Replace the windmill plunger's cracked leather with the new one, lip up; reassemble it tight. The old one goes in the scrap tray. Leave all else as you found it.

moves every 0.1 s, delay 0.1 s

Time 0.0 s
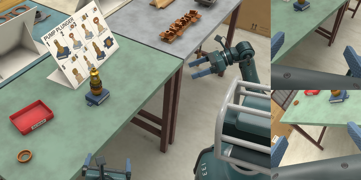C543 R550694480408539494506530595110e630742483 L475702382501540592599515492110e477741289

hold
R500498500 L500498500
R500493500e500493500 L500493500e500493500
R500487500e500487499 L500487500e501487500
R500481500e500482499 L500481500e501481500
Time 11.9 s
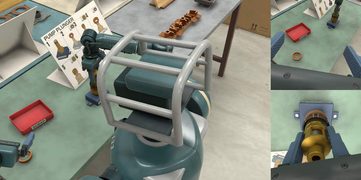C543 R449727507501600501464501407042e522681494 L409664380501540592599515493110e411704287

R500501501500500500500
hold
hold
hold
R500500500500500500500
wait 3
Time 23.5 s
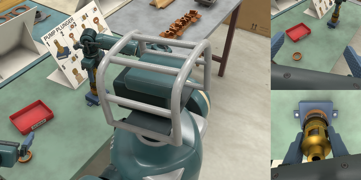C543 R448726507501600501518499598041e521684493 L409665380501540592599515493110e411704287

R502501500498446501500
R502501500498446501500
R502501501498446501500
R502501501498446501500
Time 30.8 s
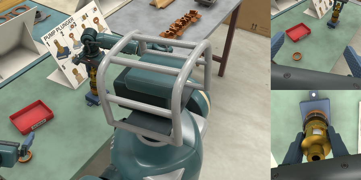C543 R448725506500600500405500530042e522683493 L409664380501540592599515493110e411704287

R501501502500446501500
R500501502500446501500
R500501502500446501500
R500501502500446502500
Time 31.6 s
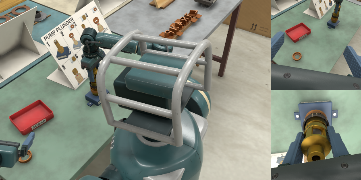C543 R449725507501600501464501407041e522681494 L409664380501540592599515493110e411704287

hold
R499501501499500501500
R500500500500500500500
hold
hold
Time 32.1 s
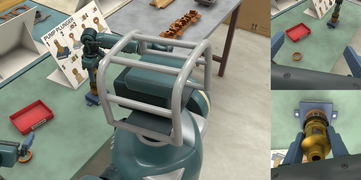C543 R449725507501600501466501406041e522681494 L409665380501540592599515492110e411704287

hold
R499501501499522500512
R499501501499544500500
R499501501499552500500
R500500500499552500500
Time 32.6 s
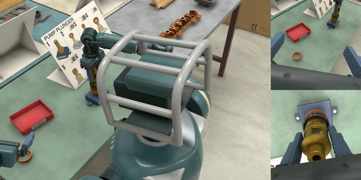C543 R448725507500600500430500429054e522681493 L409664380501540592599515493110e411704287

R500500500500551499500
R500500500500551499500
R500500500500552499500
R501500500500552499500
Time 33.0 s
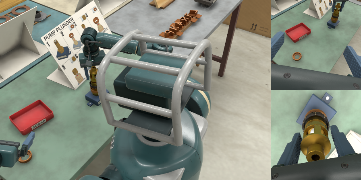C543 R448725507500600500400500499053e521682493 L409665380501540592599515493110e411704287

R500500500500551499500
R500500500500551499500
R500500500500552499500
R500500500500551500500
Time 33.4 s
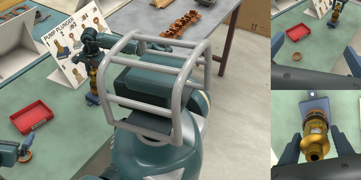C543 R448725507501600500428501570053e521683493 L409665380501540592599515493110e411704287

R500500500500551500500
R500499500500552499500
R500500500500552499500
R500500500500551499500
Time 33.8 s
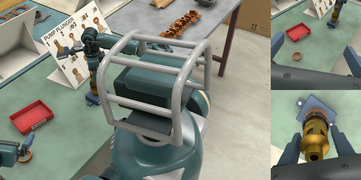C543 R448725507500600500499500600053e521685493 L409664380501540592599515493110e411704287

R501500500500551499500
R500500500500552499500
R500500500500552499500
R500500500500551499500
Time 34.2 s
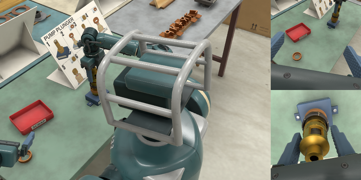C543 R448725507500600500570500572053e521686493 L409665380501540592599515493110e411704287

R500500500500551499500
R500500500500551499500
R500500500500551499500
R500500500500552499500
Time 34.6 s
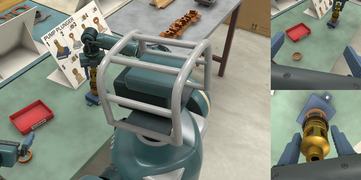C543 R448725507500600500600500502053e520687492 L409665380501540592599515493110e411704287

R500500500500551499500
R500500500500551499500e501499500
R500500500500552499500
R500500500500548499460
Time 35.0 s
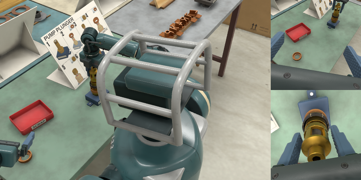C543 R448725507500600500572500431053e520688492 L409665380501540592599515493110e411704287

R500501500499530500460
R500501500500506500460
R500500500500478500460
R500500501500456501490
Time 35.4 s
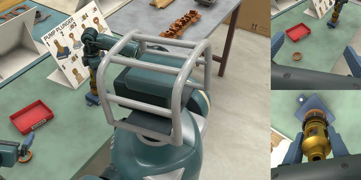C543 R448725507500600500549500413042e520688492 L409664380501540592599515493110e411704287

R500500501500448501490
R500500500500446501490
R500500500500445501500
R500500500500446501500
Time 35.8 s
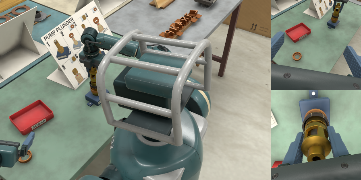C543 R448725507500600500596500473042e520686492 L409665380501540592599515493110e411704287

R500500500500446501500
R500500500500445501500
R500500500499446502500
R501500500499446502500
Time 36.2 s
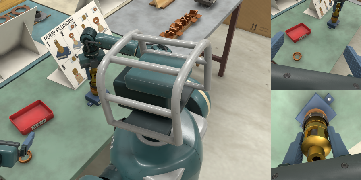C543 R448725507501600500585499553042e520685493 L409665380501540592599515493110e411704287

R501500500499446502500
R501500500499445502500
R501500500499446502500
R501500501499446502500
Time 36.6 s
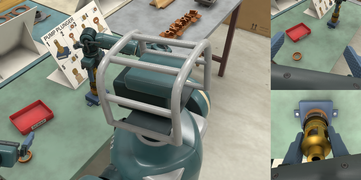C543 R448725507501600501518499598042e521684493 L409665380501540592599515493110e411704287

R501499501499446502500
R501499501498446501500
R501498501499446501500
R501498501499446501500
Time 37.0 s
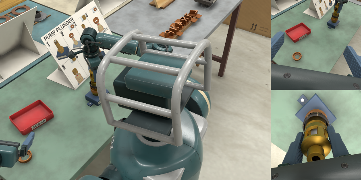C543 R448725507500600501440499580042e521683493 L409665380501540592599515493110e411704287

R501498501499446501500
R501497502499446501500
R501497502500446501500
R500496502501446501500
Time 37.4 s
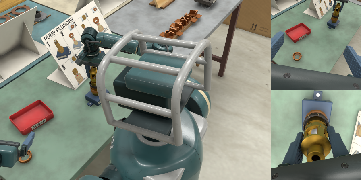C543 R448725507500600499401500511042e522682493 L409665380501540592599515493110e411704287

R500496502501445501500
R500497501501450501500
R500498500500469501500
R500498500500489501500
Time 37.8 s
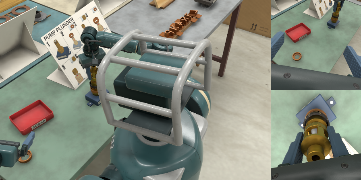C543 R449724507500600500420500439042e522681494 L409664380501540592599515492110e411704287

hold
R499499500500500500500
hold
hold
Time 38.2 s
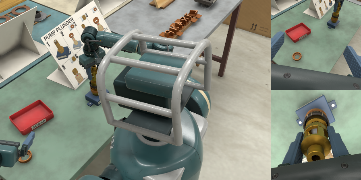C543 R448724507500600500423500436042e522681494 L409665380501540592599515493110e411704287

R500495499500495500500
R500490499500491500500
R500485500500491500500
R501483500500493500500
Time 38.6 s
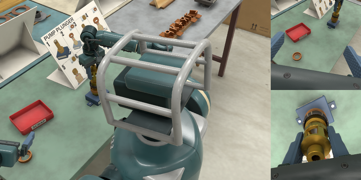C543 R448722507500600500429500430042e521679494 L409665380501540592599515493110e411704287

R500489500500496500500
R500496500
hold
hold
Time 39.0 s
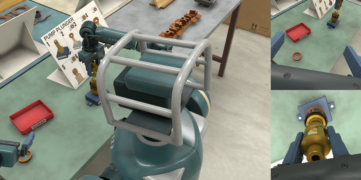C543 R448718507500600500433500426042e521678494 L409665380501540592599515493110e411704287

R503490501500502500500
R507483504500506500500
R511492507500511500500
R515507510500516500500
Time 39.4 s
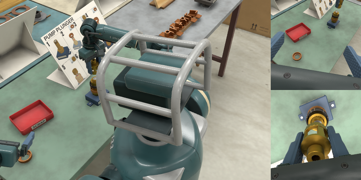C543 R450714508500600500428500431042e523677494 L409665380501540592599515493110e411704287

R517517512500518500500
R517519512500518500500
R517519511500517500500
R517519511500517500500
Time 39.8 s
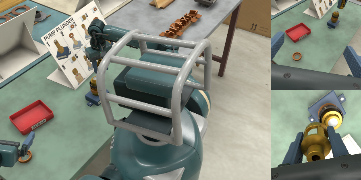C543 R458721513500600500412500452042e530680495 L409665380501540592599515492110e411704287

R517519512500518500500
R517519512500518500500
R517519512500518500500
R517519511500518500500
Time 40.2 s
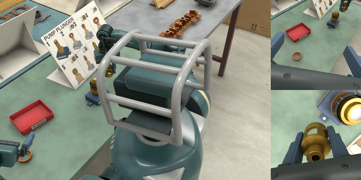C543 R465730518500600499402500478042e537682495 L409665380501540592599515492110e411704287

R517519511500517500500
R516520511501517499500
R513524509501518499500
R509529506500517500500
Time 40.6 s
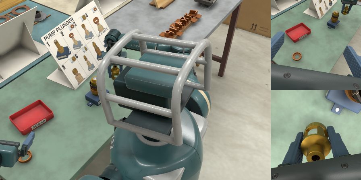C543 R472740523500600500400500505042e542684494 L409664380501540592599515492110e411704287

R504531503500511500500
R501530501500506500500e498506499
R500523500
R500513500500501500517
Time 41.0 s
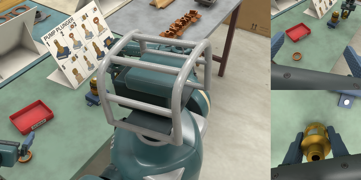C543 R474753525500600500402500520042e542687493 L409665380501540592599515493110e411704287

R500506499
R500502499
R500501500
hold
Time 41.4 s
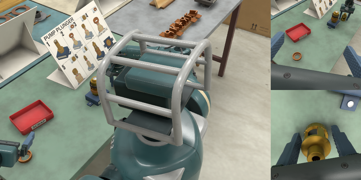C543 R474756524500600500402500520059e541688493 L409665380501540592599515493110e411704287

hold
hold
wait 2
R500487500
R500473500
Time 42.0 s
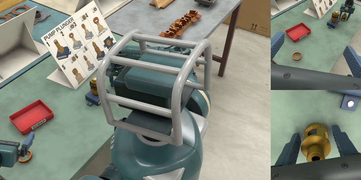C543 R474754525500600500402500520059e542687493 L409665380501540592599515493110e411704287

R501465500
R500465499500500501504
R498467497499504503500
R496473495497509504500
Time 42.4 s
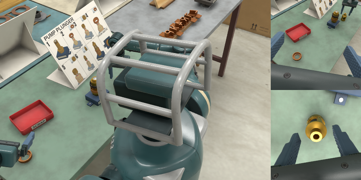C543 R474739524498600500403498523063e544683494 L409665380501540592599515493110e411704287

R493482494496513506500
R491489493495515508500
R492493492495516508500
R492495492495516508500
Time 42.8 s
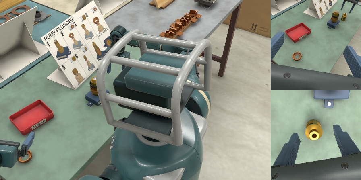C543 R470733521486599495411490544063e547682494 L409665380501540592599515492110e411704287

R491496492495516509500
R491496493496516509500
R491495493496516508500
R492495493495516508500
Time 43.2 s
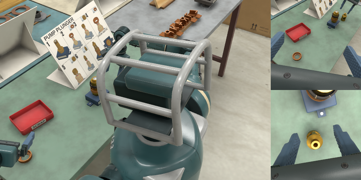C543 R467731518472596494426483565063e552681493 L409665380501540592599515492110e411704287

R491495493495516509500
R492496494495516509500
R491495494495516508500
R492495494496516508500
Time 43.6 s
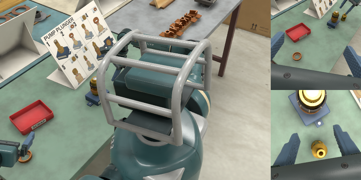C543 R463729515458591495447480582063e557680492 L409664380501540592599515492110e411704287

R492496494496515509500
R492495494495516509500
R491495494495516508500
R492495494496516508500
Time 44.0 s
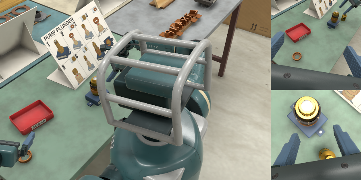C543 R459727512446584501471481594063e561679490 L409665380501540592599515492110e411704287

R492496494496516508500
R493496495495516508500
R492495495495516509500
R492495495496516509500
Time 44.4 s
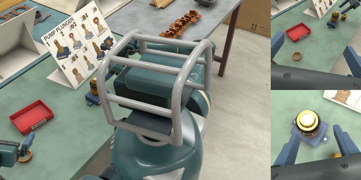C543 R455725509436577510497485599063e564678489 L409665380501540592599515492110e411704287

R493495496496516508500
R493495496495516508500
R493496496495516508500
R494496496496516508500
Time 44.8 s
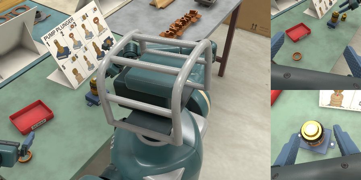C543 R452722507431569521522493597063e565678489 L409665380501540592599515493110e411704287

R495496496496513507500
R496496497497509506500
R498498498499505503500
hold
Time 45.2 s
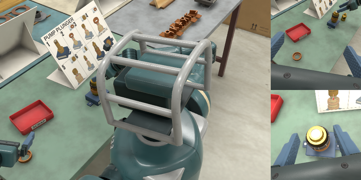C543 R451721506429565528536500593063e565679489 L409665380501540592599515493110e411704287

hold
hold
R492510503499500500500
R485520504
R489521503
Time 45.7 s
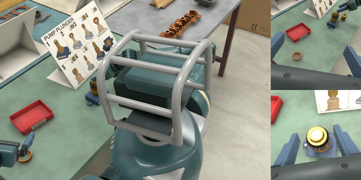C543 R448724506429565528537500593063e561682490 L409664380501540592599515493110e411704287

R497517501500500500460e496504501
R500510500500501500460e498499501
R500503500500501500460
R500501500500500500460
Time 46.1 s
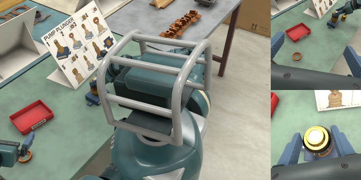C543 R446730507429565528537500593045e560683490 L409664380501540592599515493110e411704287

R500501500500500500460
R500501500500500500490
R500501500500500500490
R500501500500500500490
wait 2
R500488500
